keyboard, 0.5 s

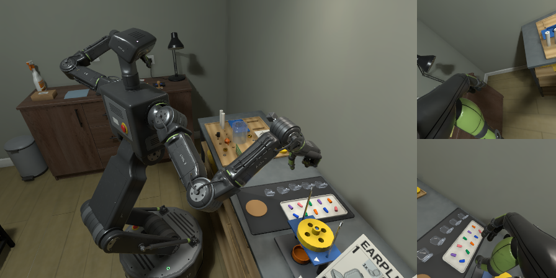R 300 533 642, 1 99 16, 95 -6 30, 36, tips 15 21 124, 24 72 126, 6 72 125, -10 40 66, -21 39 60. L -428 430 1475, 0 100 0, -73 0 -68, 96, tips 15 12 123, 21 -106 124, 4 -106 125, -13 -107 122, -28 -104 102. Base. Camera 815, -1 55 84, 100 3 0

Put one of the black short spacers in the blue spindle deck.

R> d12 f27 w113 i7 e9 j1
